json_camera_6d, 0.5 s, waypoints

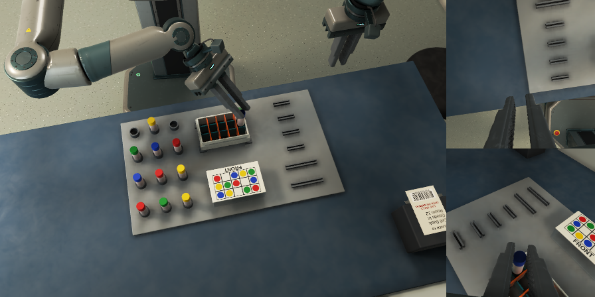R 50 -102 1010, 60 65 47, -55 76 -34, 19. L 292 -227 962, 0 42 91, -98 19 -9, 17. Base. Camera 1791, 0 -42 -91
{"right": {"position": [0.050, -0.102, 1.010], "rotation": [0.581, 0.054, -0.812, -0.550, 0.761, -0.344], "gripper": 0.019}, "left": {"position": [0.292, -0.227, 0.962], "rotation": [0.204, 0.890, -0.408, -0.979, 0.186, -0.085], "gripper": 0.017}, "base": [0.000, 0.000, 0.000]}

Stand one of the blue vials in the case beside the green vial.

{"right": {"position": [0.049, -0.089, 1.039], "rotation": [0.577, 0.055, -0.815, -0.550, 0.763, -0.338], "gripper": 0.000}, "left": {"position": [0.292, -0.227, 0.962], "rotation": [0.204, 0.890, -0.408, -0.979, 0.186, -0.085], "gripper": 0.017}, "base": [0.000, 0.000, 0.000]}
